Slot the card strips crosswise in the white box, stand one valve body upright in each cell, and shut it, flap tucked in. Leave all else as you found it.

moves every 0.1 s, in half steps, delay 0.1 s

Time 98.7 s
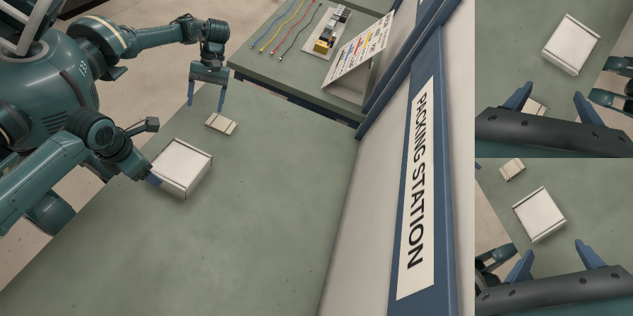C550 R469647354531591529570500428080e411609275 L499650421496591458401500510080e476636504

hold
hold
hold
hold
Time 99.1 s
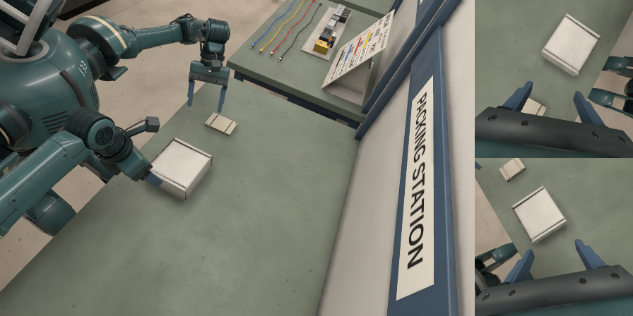C550 R469647354531591529570500428080e411609275 L499650420496591458401500510080e477636504

done
